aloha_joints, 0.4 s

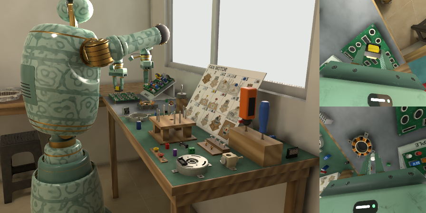R joints 118 13 -107 87 -102 93 -108, 520 -27 151, -1 0 -100, 50 86 0, 13. L joints 75 40 -62 114 125 -136 135, 466 182 95, 0 1 -100, -31 95 1, 41. Torso joints 239. Base. Camera -500 -1250 389, 66 71 -24, 73 -68 -1
[1.302, 0.700, -1.080, 1.987, 2.188, -2.378, 2.362, 0.37, 2.055, 0.228, -1.864, 1.520, -1.774, 1.630, -1.881, 0.12, 0.239, 0.000, 0.000, 0.000]

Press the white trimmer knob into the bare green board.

[1.309, 0.695, -1.086, 1.984, 2.192, -2.381, 2.369, 0.28, 2.054, 0.235, -1.863, 1.524, -1.775, 1.627, -1.881, 0.00, 0.239, -0.004, 0.035, 0.101]
